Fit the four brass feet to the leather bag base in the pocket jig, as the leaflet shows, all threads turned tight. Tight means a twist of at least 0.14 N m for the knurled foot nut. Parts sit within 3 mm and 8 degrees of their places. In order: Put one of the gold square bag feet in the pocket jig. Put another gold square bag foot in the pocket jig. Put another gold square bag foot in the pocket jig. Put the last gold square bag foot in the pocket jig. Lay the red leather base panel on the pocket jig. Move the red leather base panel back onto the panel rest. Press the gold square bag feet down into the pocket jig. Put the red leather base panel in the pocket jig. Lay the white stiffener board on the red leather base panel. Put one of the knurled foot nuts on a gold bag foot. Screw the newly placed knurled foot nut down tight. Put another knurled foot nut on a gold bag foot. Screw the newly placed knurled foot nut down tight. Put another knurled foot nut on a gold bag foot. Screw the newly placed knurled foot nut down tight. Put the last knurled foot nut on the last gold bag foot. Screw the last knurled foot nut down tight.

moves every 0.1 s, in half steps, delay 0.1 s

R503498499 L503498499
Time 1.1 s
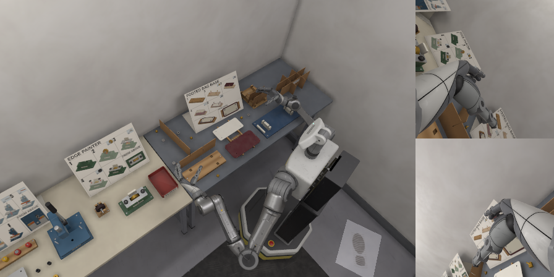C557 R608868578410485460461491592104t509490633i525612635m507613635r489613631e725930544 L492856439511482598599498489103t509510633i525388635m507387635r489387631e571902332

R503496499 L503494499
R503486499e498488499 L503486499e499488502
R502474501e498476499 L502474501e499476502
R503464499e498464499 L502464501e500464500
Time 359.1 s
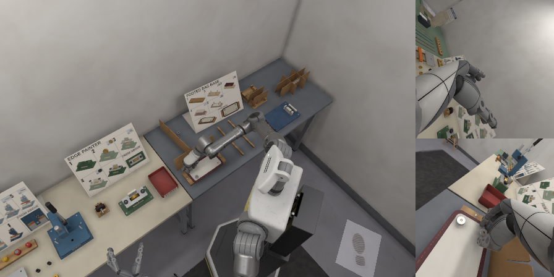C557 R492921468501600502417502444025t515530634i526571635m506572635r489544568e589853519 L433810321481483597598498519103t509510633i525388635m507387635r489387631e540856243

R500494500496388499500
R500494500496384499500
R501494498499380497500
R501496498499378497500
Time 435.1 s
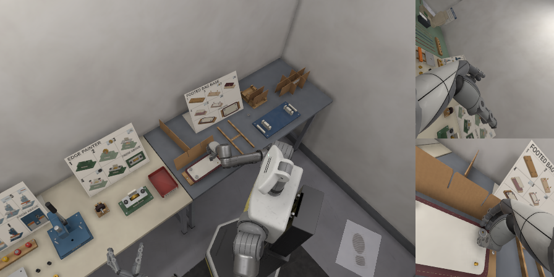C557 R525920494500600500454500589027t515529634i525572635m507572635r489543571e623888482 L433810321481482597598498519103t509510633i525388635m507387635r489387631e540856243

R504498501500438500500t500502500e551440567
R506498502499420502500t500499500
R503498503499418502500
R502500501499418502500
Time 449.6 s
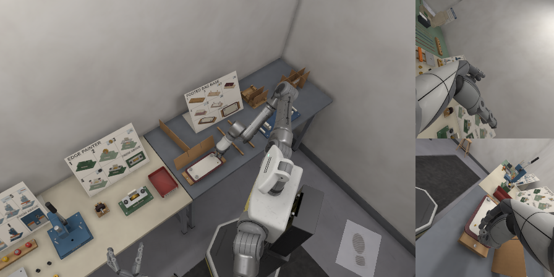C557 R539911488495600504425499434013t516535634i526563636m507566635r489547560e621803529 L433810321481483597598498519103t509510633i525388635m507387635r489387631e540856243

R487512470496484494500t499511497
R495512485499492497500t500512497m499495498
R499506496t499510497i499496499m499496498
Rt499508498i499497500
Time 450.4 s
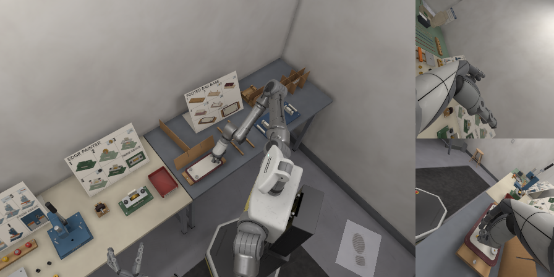C557 R536913481500600500434500425013t516535634i525563635m506566634r489547560e608803531 L433810321481483597598498519103t509510633i525388635m507387635r489387631e540856242

Rt499508498m501496499
Rt499508498
Rt498508498
Rt498508498
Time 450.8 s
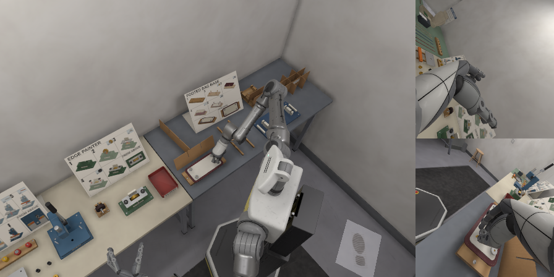C557 R536913481500600500434500425014t516535634i525563635m507566635r489547560e608803531 L433810321481483597598498519103t509510633i525388635m507387635r489387631e540855242

Rt498508497
R503506499t498508497
R503516497500498500500t498508498
R503520499t498508498m499496498
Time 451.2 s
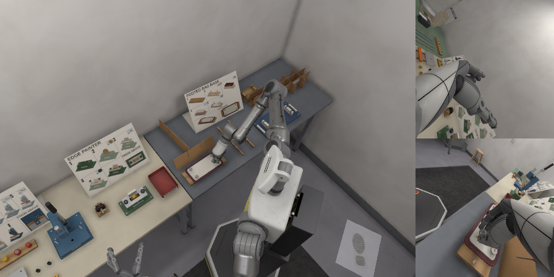C557 R536913481500600500434500425014t516535634i525563635m507566635r489547560e608803531 L433810321481483597598498519103t509510633i525388635m507387635r489387631e540855242

R503518499t498508498
R503516499t498508498
R503514499t498508498
R502510501t498508498
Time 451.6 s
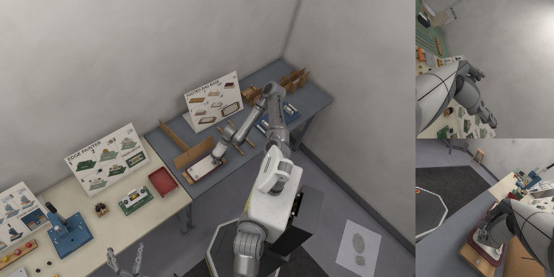C557 R536918481500600500434500424014t516535634i525563635m506566635r489547560e607807531 L433810321481483597598498519103t509510633i525388635m507387635r489387631e540855242

R502506501t498508498i500497499
R502504501t498508498
Rt498508498
Rt498508498
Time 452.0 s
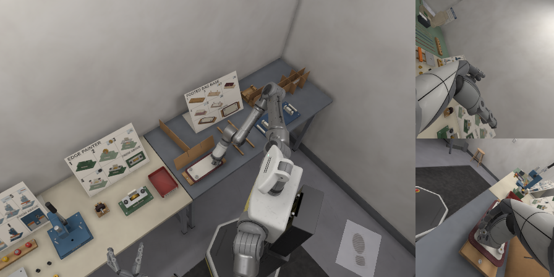C557 R536920481500600500434500425013t516535634i526563635m506566635r489547560e606808531 L433810321481483597598498519103t509510633i525388635m507387635r489387631e540855242

Rt498508498
Rt498508498
R501500496500512500500t498508498
R501500496500532500500t498508498
R503500499500544500500t498509498
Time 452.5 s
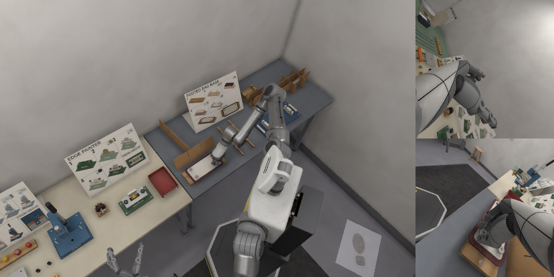C557 R536920481500600500430500429013t516535635i526562635m506566634r489547560e608810531 L432810321481483597598498519103t509510633i525388635m507387635r489387631e540855242

R503500499499548502500t498510497
R501500498499552502500t498512496i499496499m500495498
R501500496502568501500t498512496
R499500497502588501500t498511497e579610451
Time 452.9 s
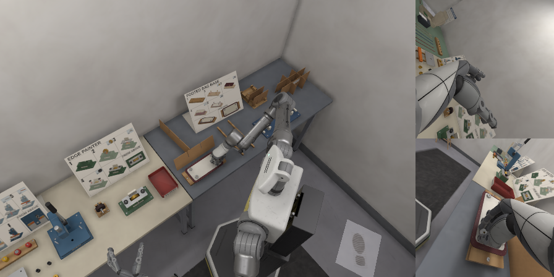C557 R536920481501600500409501459013t516535634i526562635m506566634r489547560e624824527 L433809321481483597598498519103t509510633i525388635m507387635r489387631e540855242

R500500500501602503500t498511497
R500500500501610503500t497511497m500494498
R498500499503616503500t497511497e515656410
R498500499504616501500t497511497
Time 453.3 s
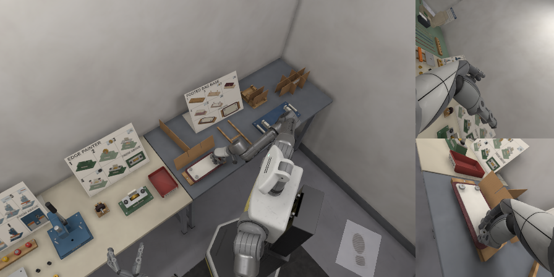C557 R535920481500600499402501522013t516536634i526562635m507566635r489547560e637849514 L433809321481483597598498519103t509510633i525388635m507387635r489387631e540855242

R498500499503614499500t497511497
R500500500503614499500t497511497e431642383
R501498498503586499500t497512496
R501498498503542499500t497512496
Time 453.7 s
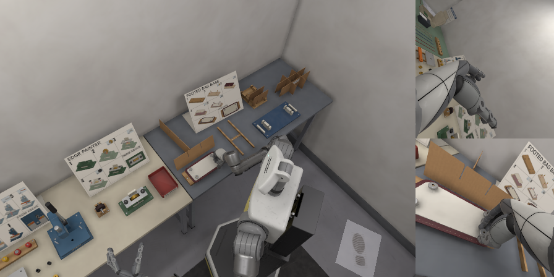C557 R535920481499600499458500591013t516535634i526562635m507566635r489547560e630879492 L432810321481483597598498519103t509510633i525388635m507387635r489387631e540856243

R503500499t497511497
Rt497510497
R503500499501500498500t497510497
R504500501501502498500t499505499i500498500m500497499
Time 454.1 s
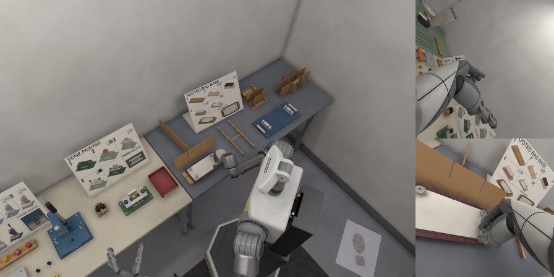C557 R535920481499600500468500595013t516536634i526562635m507567635r489547560e625885486 L433810321481483597598498519103t509510633i525388635m507387635r489387631e540856243

R506500502500504500500t500500499i500499500m500499500
R506498502500478500500t500499500i500501500m500501500
R504498501500430500500e549424579
R505500504500398500500t500499500i500501500m500501500
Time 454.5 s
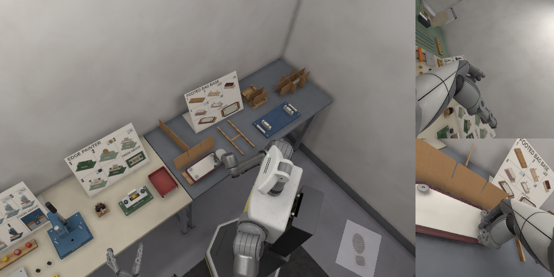C557 R535920481500600500457500590015t516534634i526563636m507568635r489547560e627884488 L432810321481482597598498519103t509510633i525388635m507387635r489387631e540856243

R506500502498388499500t500499500i500502500m500502500e554354612
R504498501497386501500t499496500i500506500m500505500r500499501
R502496501497386501500i499507500m500503500r500498505
R503496499496386501500t500498500r500499506
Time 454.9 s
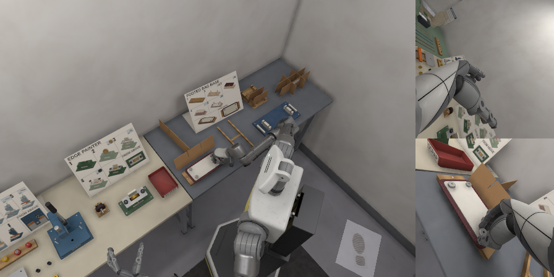C557 R535920481501600502405500531022t515531634i526567636m507571635r489546561e637857509 L433809321481483597598498519103t509510633i525388635m507387635r489387631e540855243

R503496499496388501500m500499500r500499506
R504496501496400501500r500499506
R504494506496418501500e423396543
R502494505496428501500r500499503e424418530
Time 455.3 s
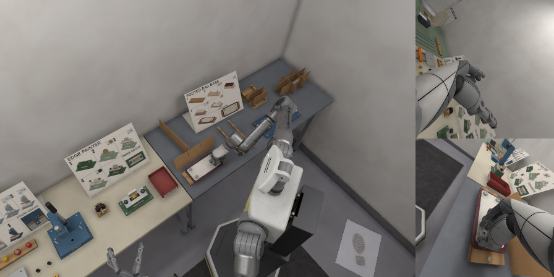C557 R535920481501600502410501456025t515530634i525571636m507571635r489544569e628829524 L433810321481483597598498519103t509510633i525388635m507387635r489387631e540856243

R501496503496432501500e413424525
R502496501498436499500
R502496501500438500500
R500496500501438498500
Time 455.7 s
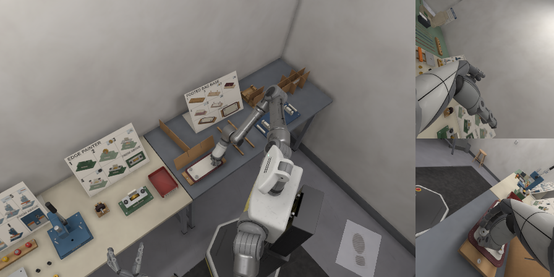C557 R536920482499600501441500419025t515530634i525571636m507571635r489543571e611813530 L433809321481483597598498519103t509510633i525388635m507387635r489387631e540856243

R501494498501428498500e443506499
R503494497499408497500
R503496497499392497500
R499498497499386497500
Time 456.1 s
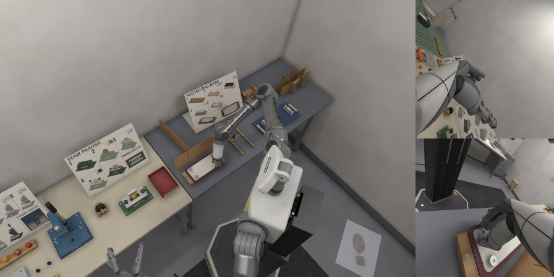C557 R536920482499600501485501401025t515530634i525571636m507571635r489543571e598812531 L433809321481482597598498519103t509510633i525388635m507387635r489387631e540856243

R499500497501386496500
R498498499501386496500e404520479
R500498500503386497500
R500498500503386499500
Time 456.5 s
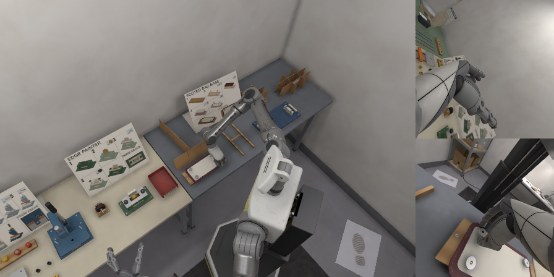C557 R536920482499600499571500429025t515530634i525571636m507571635r489543571e580818529 L432810321481483597598498519103t509510633i525388635m507387635r489387631e540856243

R500498500503410499500
R502498501503456499500
R502498501
hold
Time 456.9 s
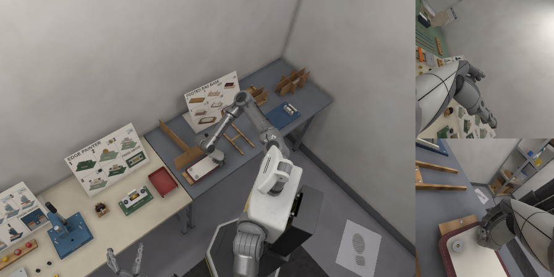C557 R536920482500600500596500473025t515530634i525571636m507571635r489543571e568820525 L432810321481482597598498519103t509510633i525388635m507387635r489387631e540856242

hold
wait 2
R504500501
hold
hold
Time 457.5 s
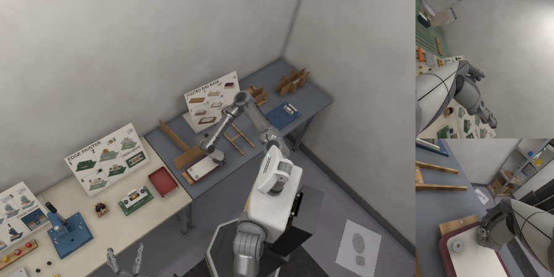C557 R536920482500600500596500473025t515530634i525571636m507571635r489543571e568821525 L433810321481482597598498519103t509510633i525388635m507387635r489387631e540856242

hold
Rt501504500i500496500m500497500
Rt501505500i500494500m500495500
Rt501505500i500494500
Rt500499500i500494500m500495500
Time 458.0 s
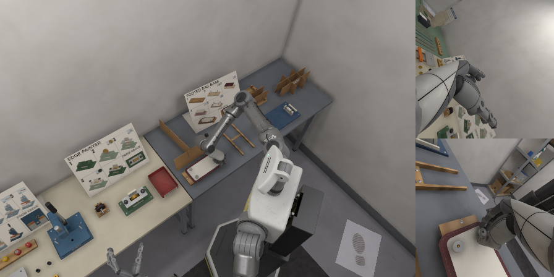C557 R536920482500600500596500473018t516533635i525567636m507567635r489543571e568821525 L433810321481482597598498519103t509510633i525388635m507387635r489387631e540856242

Rt500499500i500494500m500495500
Rt500502499i500498499m500500499
Rt501509498i499498498m500500499
Rt502514496i499497498m500498498r500500497
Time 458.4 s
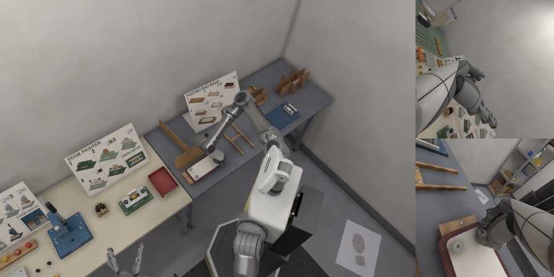C557 R536920482500600500596500473017t515532635i526564636m507565635r489543571e568821525 L433810321481482597598498519103t509510633i525388635m507387635r489387631e540856242

Rt502514496i499495498m500496498
Rt501512497i499494498m500495498r500500497
R503498499500524500500t501511497i499493498r500500497
R503498499500568500500t501511497r500500497e537488515
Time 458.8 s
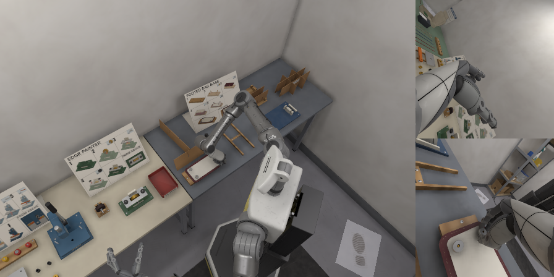C557 R536920482500600500596500473014t516535634i526564635m507565635r489544568e568821525 L432810321481482597598498519103t509510633i525388635m507387635r489387631e540856242

R504498501500598500500t501512497r500500497
R504498501499610502500t501512497i499495498r500501497
R504498501497612501500e588482522
R504498501497612501500t501512497r500501497
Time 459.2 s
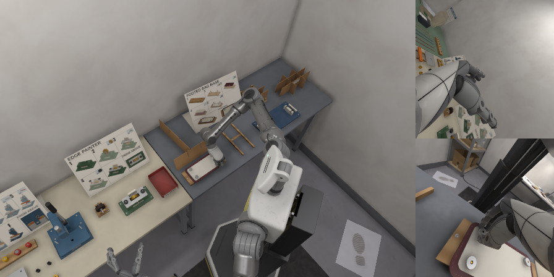C557 R536920482500600501554501416014t516534634i526563635m507565635r489544564e580818528 L433810321481483597598498519103t509510633i525388635m507387635r489387631e540855242

R502498501499614502500e584470515
R502498501499612502500t501511497i499495499r500501498
R504498501499602504500
R504498501499584504500
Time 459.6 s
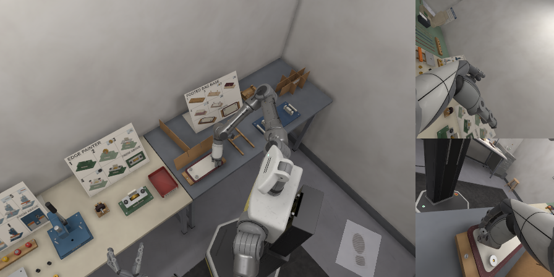C557 R536920482501600501476501403014t516535634i526564635m507566635r489545561e597813531 L433810321481482597598498519103t509510633i525388635m507387635r489387631e540856242

R503500499499568504500t501510497m499494498r500501499e560508498
R501500498499564502500
R503498497499566502500
R503498497499566504500t501510497i498494498
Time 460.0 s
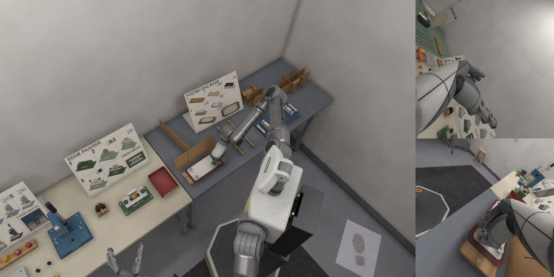C557 R536920482502600500431502428013t516535634i526564636m506565635r489546560e611814530 L433810321481482597598498519103t509510633i525388635m507387635r489387631e540855242

R503498497501568504500t501511497
R501500496501580503500t501511497e608618447
R501500498503598503500t501511497
R502498501503610503500t501511497
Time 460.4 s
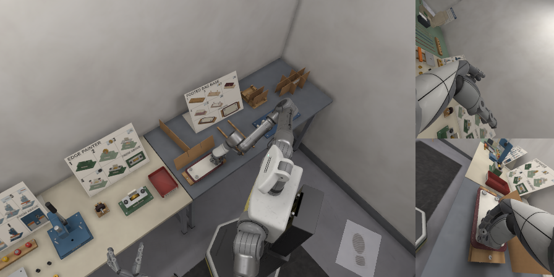C557 R536920481502600499403502474013t516535634i525563635m506565635r489546560e631832523 L433809321481483597598498519103t509510633i525388635m507387635r489387631e540855242

R502498501503616503500t501511497e551664391
R500498500503616503500t500511497
R500498500504614501500t500510497
R500498500504612499500t500511497e444644375
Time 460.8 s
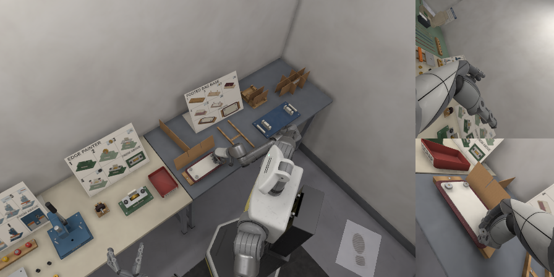C557 R536920482500600498416500554013t516535634i526564635m506565635r489546560e642865501 L433810321481483597598498519103t509510633i525388635m507387635r489387631e540855242

R502498501503612499500t500511497
R503498499503582499500t500511497
R503498499503536497500t500511497
R502498501t500510497
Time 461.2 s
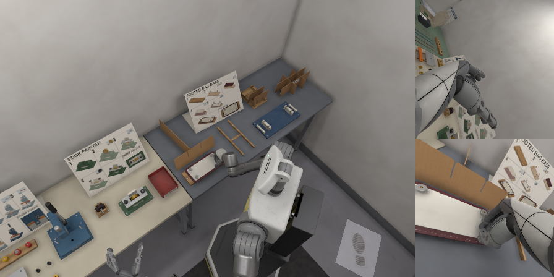C557 R536920482499600499464501593013t516535634i526564635m506565635r489546560e630889477 L432810321481483597598498519103t509510633i525388635m507387635r489387631e540856243

Rt500510497
Rt500511497
Rt500511497
R502498501500502500500t500507498i499496499m500497499
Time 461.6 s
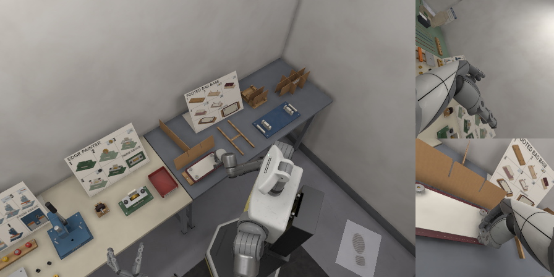C557 R535920482500600500467500594013t516535634i526564635m506565635r489546560e628891476 L433810321481482597598498519103t509510633i525388635m507387635r489387631e540856243

R502498501500506500500t500502500i500499500m500499500e494502500
R502498501500494500500t500499500i500501500m500501500e505492515
R502498501500448500500e542452561
R503498503500408500500t500499500i500501500
